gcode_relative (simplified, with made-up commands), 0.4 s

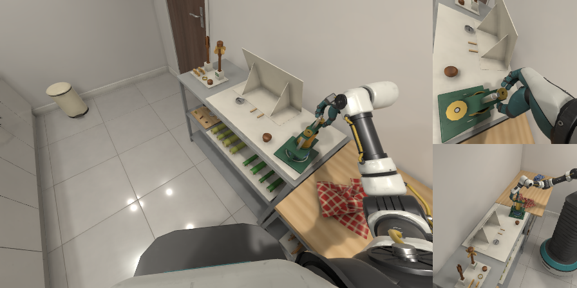R 517 -492 221, 0 0 -100, 99 -14 0, 39, tips 13 20 124, 24 75 125, 6 74 125, -10 41 60, -22 41 53. Base. Camera 69 -14 705, 60 -6 -79, -10 -99 0

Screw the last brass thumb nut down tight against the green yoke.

G91 G1 X-0.3 Y0.0 Z0.2 A0.2 B0.4 C23.6 S39.2
M100 (index) 0.2 -1.8 1.0
M100 (ring) 0.1 -0.1 1.3
M100 (little) 0.8 -1.7 2.5
